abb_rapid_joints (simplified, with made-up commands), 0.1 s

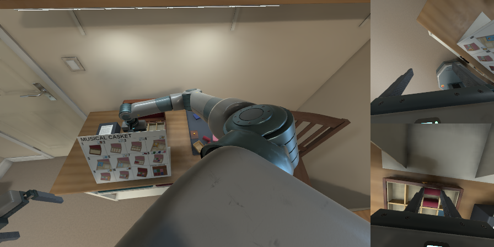R joints 54 33 -73 90 -120 86 98, 603 -198 51, -1 0 -100, 70 71 -1, 52. L joints 114 -24 147 115 85 40 102, 529 288 190, 0 0 -100, 0 -100 0, 128. Torso joints 852. Base. Head -50 52. Camera 105 -59 770, 39 -47 -79, -77 -64 0
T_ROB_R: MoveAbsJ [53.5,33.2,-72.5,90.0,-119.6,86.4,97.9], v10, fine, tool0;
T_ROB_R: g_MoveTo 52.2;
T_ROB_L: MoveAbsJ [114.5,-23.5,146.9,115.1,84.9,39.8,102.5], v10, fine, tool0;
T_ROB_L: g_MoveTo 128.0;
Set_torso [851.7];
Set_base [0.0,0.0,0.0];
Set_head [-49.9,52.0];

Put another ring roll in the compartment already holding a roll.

T_ROB_R: MoveAbsJ [53.4,33.1,-72.5,89.7,-119.6,86.2,97.7], v30, fine, tool0;
T_ROB_R: g_MoveTo 40.3;
Set_base [0.0,-0.2,0.0];
